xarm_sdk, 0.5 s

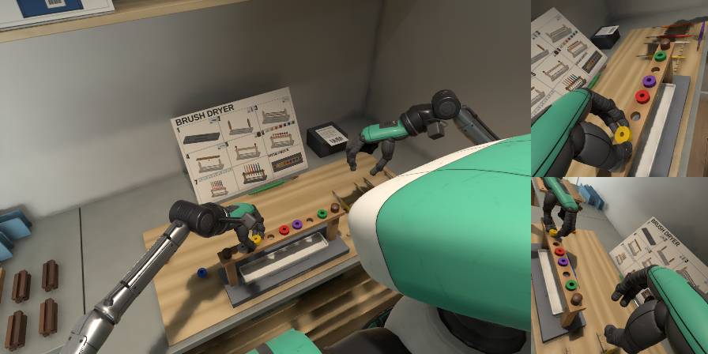R 438 -217 250, 0 24 -97, 72 68 17, 33, tips 15 23 124, 24 71 125, 6 71 125, -10 40 66, -21 39 60. L 433 92 161, -17 -21 -96, -70 71 -4, 16, tips 15 -32 125, 24 -64 126, 6 -63 125, -10 -43 56, -22 -42 51. Base. Camera -1 247 763, 68 -30 -66, -44 -89 -5
right.set_servo_cartesian([437.8, -216.9, 250.1, 169.9, -10.0, 135.2])
right.set_gripper_position(294)
right.move_thumb(14.7, 22.6, 124.0)
right.move_index(24.1, 70.8, 125.4)
right.move_middle(6.2, 70.8, 125.4)
right.move_ring(-9.8, 40.0, 65.8)
right.move_little(-21.4, 38.8, 59.5)
left.set_servo_cartesian([432.9, 92.0, 160.9, -177.9, -15.5, -135.9])
left.set_gripper_position(145)
left.move_thumb(14.6, -31.9, 124.5)
left.move_index(23.5, -63.8, 125.6)
left.move_middle(6.3, -62.7, 125.3)
left.move_ring(-10.1, -42.9, 56.2)
left.move_little(-21.7, -41.6, 50.7)
base.move(0.0, 0.0, 0.0)

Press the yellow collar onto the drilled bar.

right.set_servo_cartesian([438.0, -217.2, 249.9, 169.9, -10.0, 135.2])
right.set_gripper_position(292)
right.move_thumb(14.5, 22.6, 124.1)
right.move_index(24.1, 70.5, 125.4)
right.move_middle(6.2, 70.1, 125.3)
right.move_ring(-9.9, 40.1, 65.7)
right.move_little(-21.3, 38.8, 59.5)
left.set_servo_cartesian([433.0, 90.7, 159.6, -178.0, -4.5, -135.9])
left.set_gripper_position(13)
left.move_thumb(15.3, -46.5, 120.3)
left.move_index(22.2, -55.5, 123.2)
left.move_middle(5.7, -55.7, 122.0)
left.move_ring(-10.4, -42.4, 56.0)
left.move_little(-21.1, -40.8, 51.1)
